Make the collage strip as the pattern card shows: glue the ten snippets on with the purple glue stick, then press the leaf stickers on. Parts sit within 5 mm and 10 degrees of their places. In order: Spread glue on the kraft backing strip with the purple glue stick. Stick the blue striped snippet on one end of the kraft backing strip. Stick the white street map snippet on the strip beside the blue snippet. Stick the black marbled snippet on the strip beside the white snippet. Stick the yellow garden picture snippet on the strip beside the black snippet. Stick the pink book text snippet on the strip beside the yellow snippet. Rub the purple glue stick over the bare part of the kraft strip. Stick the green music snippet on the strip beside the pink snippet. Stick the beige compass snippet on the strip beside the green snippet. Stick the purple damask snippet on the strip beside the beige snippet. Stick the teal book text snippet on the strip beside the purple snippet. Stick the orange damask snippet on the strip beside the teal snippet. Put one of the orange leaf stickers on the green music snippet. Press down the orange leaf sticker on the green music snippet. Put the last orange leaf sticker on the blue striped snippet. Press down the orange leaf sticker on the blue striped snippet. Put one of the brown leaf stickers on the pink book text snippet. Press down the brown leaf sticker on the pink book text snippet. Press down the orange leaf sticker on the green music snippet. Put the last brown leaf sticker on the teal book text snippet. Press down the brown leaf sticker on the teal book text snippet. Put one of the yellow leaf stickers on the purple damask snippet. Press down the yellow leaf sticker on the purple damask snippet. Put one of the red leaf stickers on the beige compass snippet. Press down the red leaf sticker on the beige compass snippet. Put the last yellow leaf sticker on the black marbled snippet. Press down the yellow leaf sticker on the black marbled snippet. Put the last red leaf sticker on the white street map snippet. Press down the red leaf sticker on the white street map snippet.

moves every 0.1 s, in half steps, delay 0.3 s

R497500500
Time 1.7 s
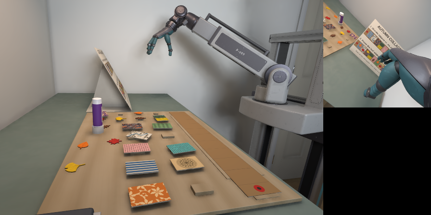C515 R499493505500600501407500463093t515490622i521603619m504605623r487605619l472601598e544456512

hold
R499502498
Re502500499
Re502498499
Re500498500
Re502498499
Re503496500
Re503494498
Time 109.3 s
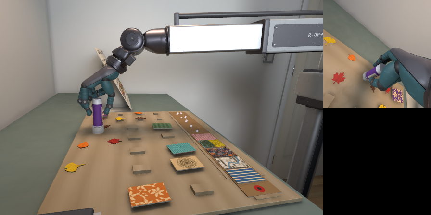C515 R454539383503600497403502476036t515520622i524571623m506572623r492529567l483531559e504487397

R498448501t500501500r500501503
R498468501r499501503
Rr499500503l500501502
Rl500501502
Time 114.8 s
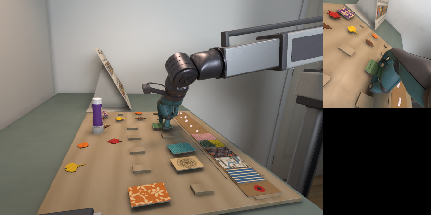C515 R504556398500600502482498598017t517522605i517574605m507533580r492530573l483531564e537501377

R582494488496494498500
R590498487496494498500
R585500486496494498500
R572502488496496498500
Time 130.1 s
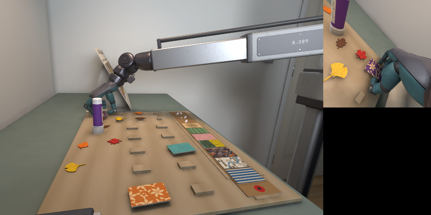C515 R445556423499600499410499456021t516520606i517576606m507536587r492532578l482532570e493503436

Rt500499500i501495500
Rt500501500i500499499
Rt501504499i501497498m500499497r500499496l501500498
Rm500498496l501499496
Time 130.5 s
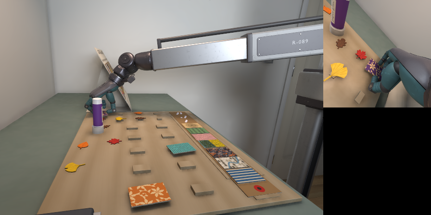C515 R445556423499600499410499456019t516521605i517573606m507536587r492532578l482532570e493503436

Rm500498496r500499496
Ri500496499m500498496r500499496l501499496
Rm500498496r500499496l501499496
Rm500499496r500499496
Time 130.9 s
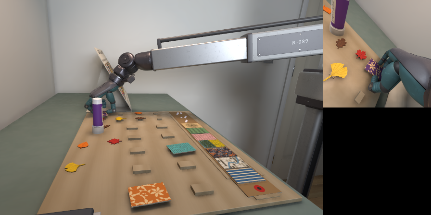C515 R445556424499600499410499456017t517522605i517574605m507535584r492531576l482532567e493503436

Rt500503499m500499497r500499496l501500497
hold
Rm500500497r500500496
hold
hold
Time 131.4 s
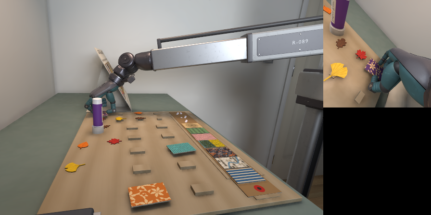C515 R445556423499600499410499456016t517522605i517574605m507533578r492529570l483531562e493503436

R504486499500498500500
R513474498500494500500
R535474496500482500500
R556484495500472500500
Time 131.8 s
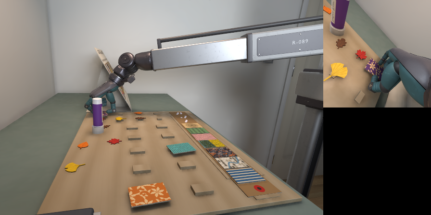C515 R445555423499600499410499456016t517522604i517574605m507533576r492530569l483531561e493502436

R571492494500466500500
R575498493500464500500
R576502495499462498500
R576502495499462498500
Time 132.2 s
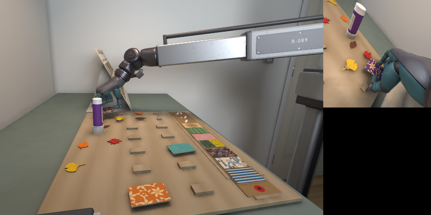C515 R455551423498600499419498441016t517522604i517574605m507533576r492530569l483531561e501498438

R575500493499462498500
R575500493499462498500
R576502495499462498500t499503500
R576502495499464498500
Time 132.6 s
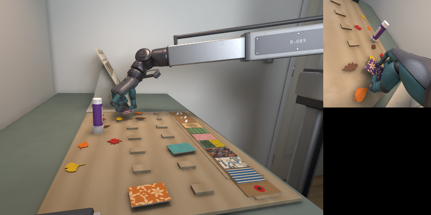C515 R471551422498600499438498422016t517522604i517574605m507533576r492530569l483531561e510498441

R575500493499464498500
R577500492499462498500
R575500493499462498500
R575500493499462498500
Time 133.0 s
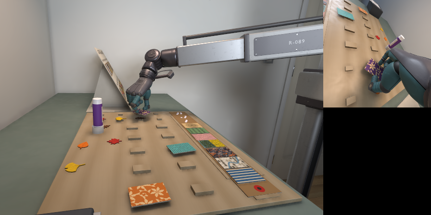C515 R487551421498600498460497408016t517522605i517574605m507533576r492530569l483531561e519498443

R575500493500462497500
R575500493500462497500
R575500493500462497500
R575500493499464498500
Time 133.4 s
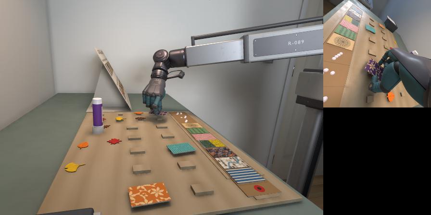C515 R501551419498600497483497402016t516522605i517574605m507533576r492530569l483531561e525498443

R574502494499464498500
R566504495500466497500
R550510497500474497500
R533514497500484497500
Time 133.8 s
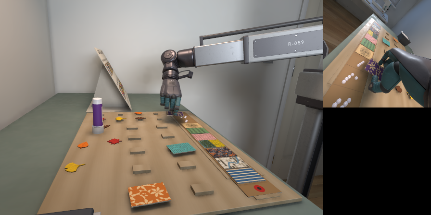C515 R518551418499600497512497401016t516522605i517574605m507533576r492530569l483531561e535498441

R516512498500492497500
hold
hold
hold
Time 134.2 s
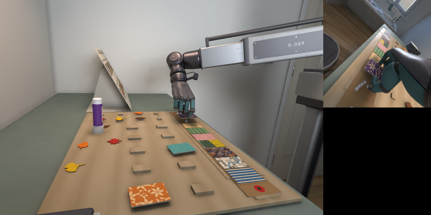C515 R526553418500600497525497403016t516522605i517574605m507533576r492530569l483531561e539500439

R500500500
hold
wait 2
R497508500
R496516498
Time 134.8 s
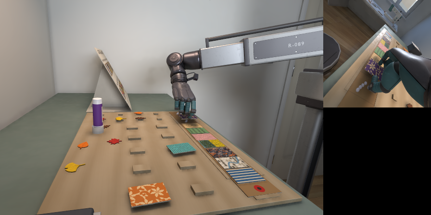C515 R527553418501600497525497403016t516522605i517574605m507533576r492530569l483531561e539500439

R498518497
R499514498500498500500
hold
hold
hold
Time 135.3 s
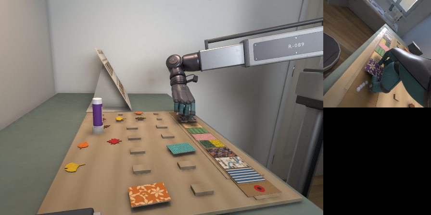C515 R526556417501600497525497403016t516522605i517574605m507533576r492530569l483531561e539502439

Rt500502499i501498499r500500499
Rt499500500i500499500r500500501
Rt500499500i500501500r499500500
Rt500499501r500500499
Rt500499501i500502500r500500499
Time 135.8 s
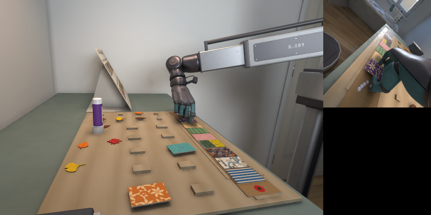C515 R526557418501600497526497403016t516522605i517574605m507533576r492530569l483531561e539502439

Rt500497502i500504500m500501504r500501503l500500502
Rt499494502i499506502m500502507l499501506
Rm500503508l499501505
Rm499502506r499501503l499501504
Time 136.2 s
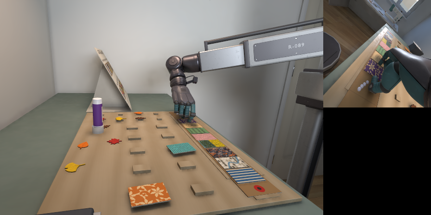C515 R526557418501600497526497403018t516521606i517575605m507533576r492530569l483531561e539502439

Rt500498500m499502504r499501503
R499494498l500501502
R496480495r500500502l501501502
R494472479m500500501r500500502l501501502
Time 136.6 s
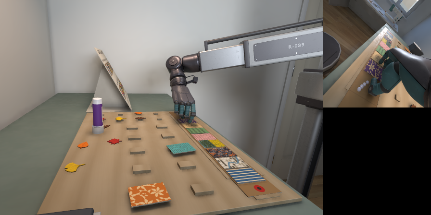C515 R526557417501600497526497403027t515516607i516580607m506536585r492531574l482532566e539502439

R492474456500498500500
R487484430500496500500r500500501l500500502
R481492412500494500500r500500501
R479498400500494500500
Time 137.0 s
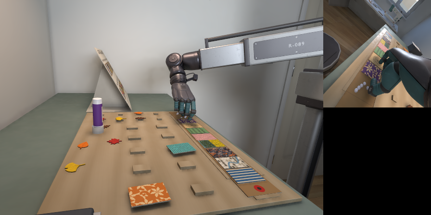C515 R526553416501600497526497403029t516515607i516581607m506536586r491531577l482532568e538499438

R479500396500494500500l500500501
R480502395500494500500
R479502396500494500500
R480500397498494501500
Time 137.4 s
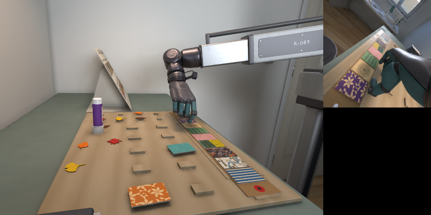C515 R523551396501600498530498405029t516515607i516581607m506536587r491531578l482532570e534497418

R481500402498494501500
R484502412498494501500
R485504424
R488510444500498500500
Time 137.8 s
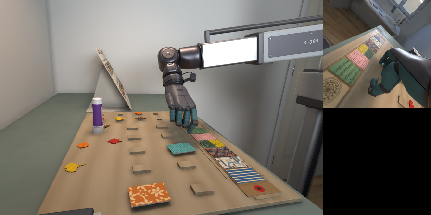C515 R519551375501600499534498406029t516515607i516581607m506536587r491531578l481532570e529497400

R491518464500498500500
R495520484
hold
hold
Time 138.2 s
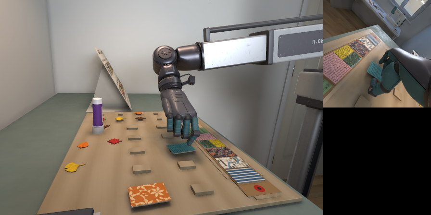C515 R516552360501600499537499407029t516515607i516581607m506536587r491531578l481532570e526499389

R498500501
hold
hold
hold
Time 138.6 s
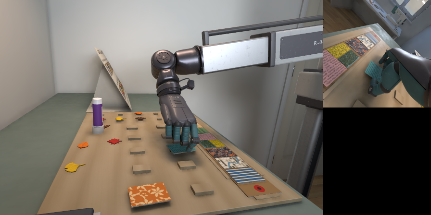C515 R516554359501600499537499407029t516515607i516581607m506536587r491531578l481532570e526501388

R496506501501498502500
R493510500503496500500
R493510500503496500500
R496508501
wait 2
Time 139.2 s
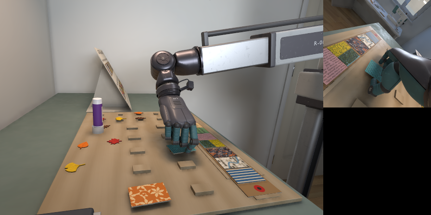C515 R515556359500600500539500408029t516515607i516581607m506536587r491531578l481532570e524502387

hold
Rt501504499i501497498
Rt501505498i501495498
Rt501505498
Rt500504498i500497499
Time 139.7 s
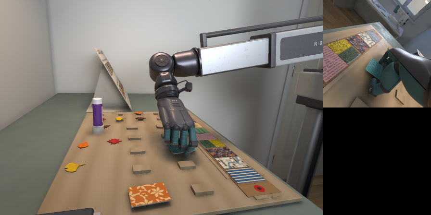C515 R515557359500600500539500408028t516515607i516580607m506536587r491531578l481532570e524502387

Rt500504499i500495500
Rt500501500i500499500
Rt500502500i500497499m500499498r500499497l501500499
Rt500502500m501498496r500499496l502499496
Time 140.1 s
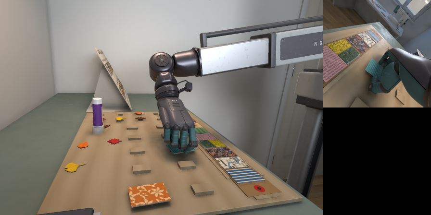C515 R515557359500600500539500408020t516521605i517576605m506536586r491531578l481532570e524502387

Rt500504499i500496499m501498496r500499496
Rm500498496r500499496l501499496
Rm500498496r500499496l501500497
Rm500499496r500499496l501500497
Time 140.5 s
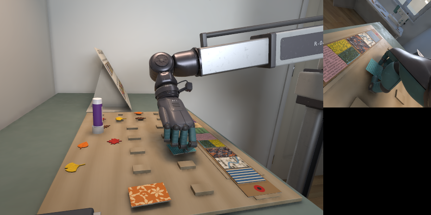C515 R515557359500600500539500408017t516522605i517574605m507534583r491531575l483531567e524502387

Rm500499497r500499496l501500497
Rm500500497r500499496
hold
hold
R500486503
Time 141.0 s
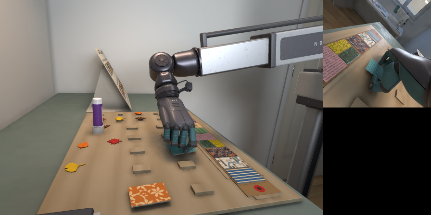C515 R515557359500600500539500408016t516523605i517574605m507533578r492529571l483531562e524502387

R501474512
R504474535500502500500
R508484560499504498500
R509492581499506498500
R510498596499508498500
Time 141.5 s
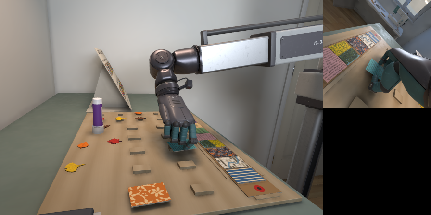C515 R515553361500600500539500408016t516523605i517574605m507533577r492529570l483531561e525499390

R512500602500508500500
R513500603500508500500
R513500603499506498500
R511502604499506498500
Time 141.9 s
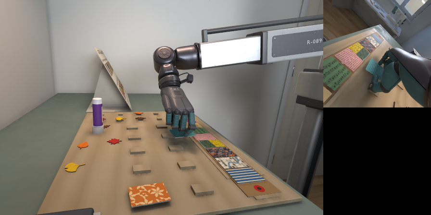C515 R517552378500600499535499406016t516523605i517574605m507533577r492529570l483531561e529498407

R513502606500506500500
R511502604502508499500
R511500600500508497500
R510500593499506498500
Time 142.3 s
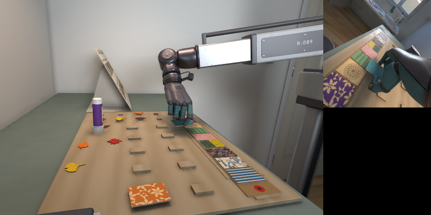C515 R520552400500600497530497405016t516523605i517574605m507533577r492529570l483531561e532498426

R509502581500506500500
R508504567
R505508549502504499500
R503512533
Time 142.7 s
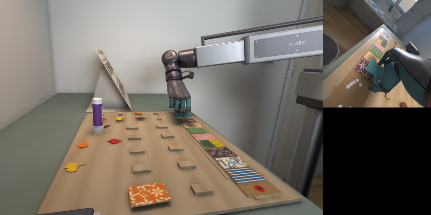C515 R522552420501600496525496403016t516523605i517574605m507533577r492529570l483531561e535499444

R500510517
hold
R499500498
hold
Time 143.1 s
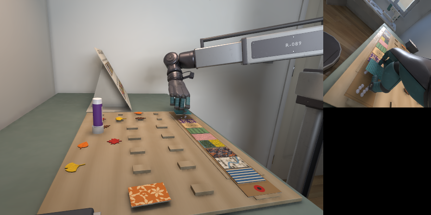C515 R523553430501600496522496403016t516523605i517574605m507533577r492529570l483531561e536500450

hold
hold
R502508499500498500500
R503516498500496500500
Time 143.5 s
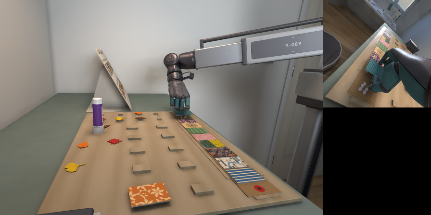C515 R523554430501600497523497403016t516523605i517574605m507533577r492529570l483531561e536500450

R502518499500496500500
R499512498
R499506498
hold
hold
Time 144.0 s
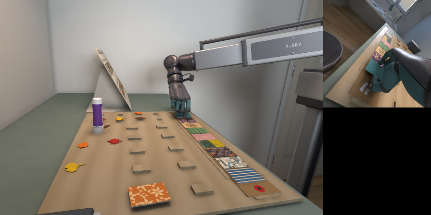C515 R524556430501600497525497403016t516523605i517574605m507533577r492529570l483531561e536503450

Rt500502500m500500499
Rt500501500i500499500r500500499
Rt500499500i500501500m500500501r500500501
Rm500500501r499500500
Ri500501500r500500499
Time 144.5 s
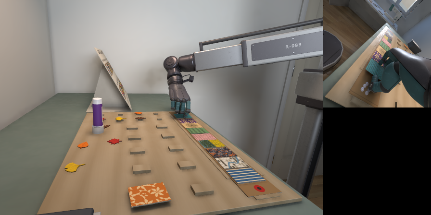C515 R524557430501600497525497403016t516523605i517574605m507533576r492529570l483531561e536503450

Rt500498501i500502500m500500502r500500501l500500502
Rt499494503i499505502m500502505r500501503
Rt499493502i499505502m500502507l499500502
Rm500503507r500501503l500500502
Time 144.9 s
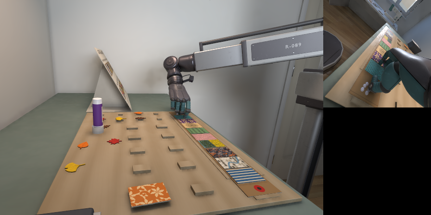C515 R524557430501600497525497403017t516522605i517575605m507533577r492529570l483531561e536503450

Rr500501503l500500502
R497500500m500501503r500502504l500502507
R498486497
R495470486t500499500r500501502
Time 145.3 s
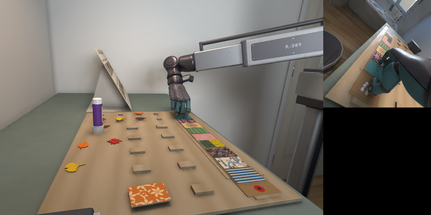C515 R524557430501600497525497403027t515516607i516580607m507535585r492530574l483531564e536503450

R490470460
R482480430500498500500
R477492407l500500501
R472498393500498500500
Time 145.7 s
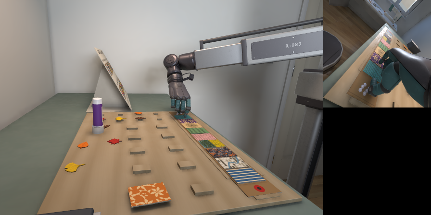C515 R523553428501600497525497403028t515515607i516581607m507536587r492532578l482532569e535499447

R470500387
R470500385500498500500
R470500385
R470500385
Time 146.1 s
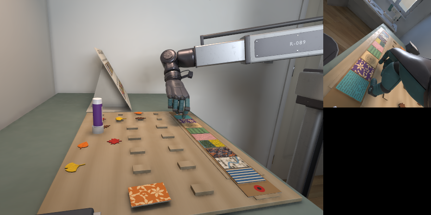C515 R520551411501600497526497403028t515515607i516581607m507536587r492532578l482532570e532498434

R471500386498498501500
R470500385
R470500385
R471500386
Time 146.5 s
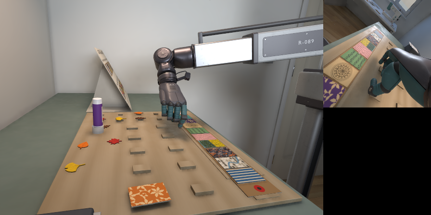C515 R513551384501600498527498404028t515515607i516581607m507536587r492532578l482532570e525498408

R471500386498498501500
R469500386
R469500386
R470500387498500501500
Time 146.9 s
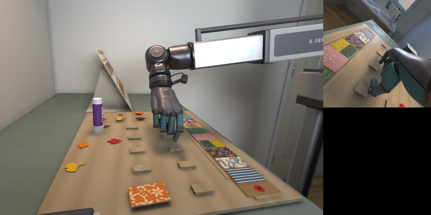C515 R509551363501600498528498404028t515515607i516581607m507536587r492532578l482532570e521498393

R471500389500498500500
R472500393
R475502404
R480506420498500501500
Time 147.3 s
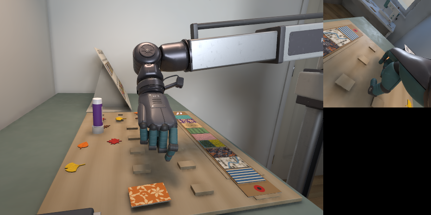C515 R502551337501600498529498404028t515515607i516581607m507536587r492532578l482532570e512498367

R485514446
R491522469
R496516488498500501500
R498506497
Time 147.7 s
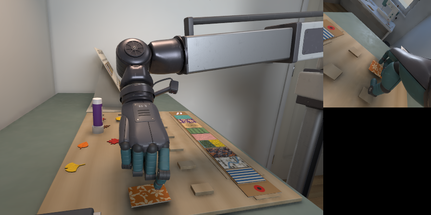C515 R498552318501600499530499405028t515515607i516581607m507536587r492532578l482532570e508499352

hold
hold
hold
hold
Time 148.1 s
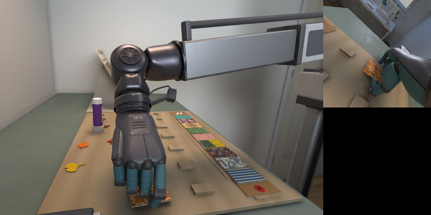C515 R497554315501600498530498405028t515515607i516581607m507536587r492532578l482532570e507501351

hold
R500500503
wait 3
R498506504500498500500t501504499i501497498
R498510504t501505498i501495498
R498510504500498500500t501505498
R498504501t500504498i500497499
Rt501504499i501495500
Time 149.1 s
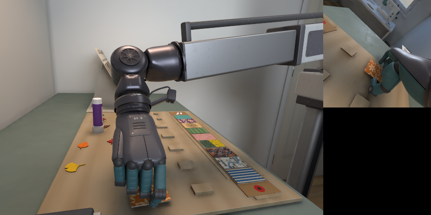C515 R497556316501600498531498405024t516517606i516578606m507536587r492532578l482532570e507502351

Rt501504499i501495500
Rt501504499i501495500
Rt500502500i500498499m500500499
Rt500503500i500496498m500499496r500499496l501499497
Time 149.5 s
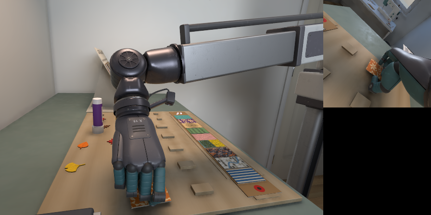C515 R497556316501600498532498405018t517522605i517574606m507536587r492532578l482532570e507503351

Rm500498496l501499496
Rt500503499i501495498m500498496r500499496
Rm500498496r500499496l501499496
R500498503m500498496r500499496
